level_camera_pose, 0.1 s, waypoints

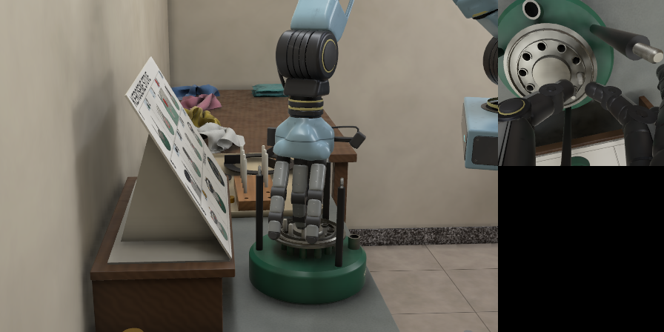R 94 425 1130, -1 100 -7, -22 -7 -97, 13, tips 0 -21 176, 30 99 175, 0 15 178, -30 106 171. Base. Camera 1369, 0 29 96, 100 0 0
R523606533499600493478493403013t500500500i500500500m500500500r500500500 B500500500

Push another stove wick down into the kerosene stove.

R521581545499600493478493403017t500499500i500519487m500504500r500515489
